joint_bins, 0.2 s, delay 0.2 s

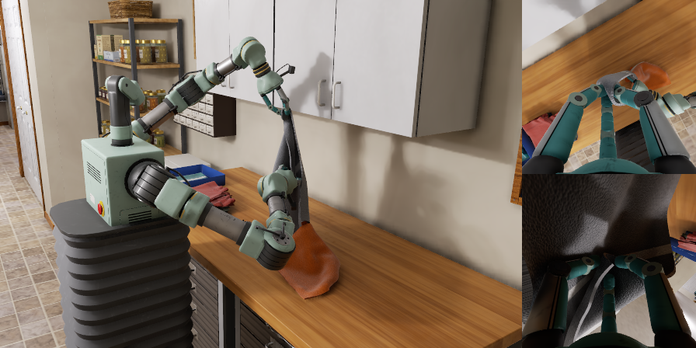R joints 54 42 -52 118 -161 47 115, 611 -78 252, 77 61 -18, -62 78 0, 26, tips 0 -22 146, 16 9 147, -19 11 147. L joints 123 0 -77 54 -124 115 -70, 588 -63 500, 45 -21 -87, -5 -98 21, 0, tips 0 9 148, 7 -4 148, -3 -6 147. Torso joints 481. Base. Camera -417 -1452 765, 53 80 -28, 84 -55 1

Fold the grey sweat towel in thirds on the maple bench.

129 128 128 127 129 127 127 23 128 130 128 126 127 128 130 127 128 128 128 128 128 128 128 128 55 128 128 128 128 128 128 128 128 128 128 128 128 128
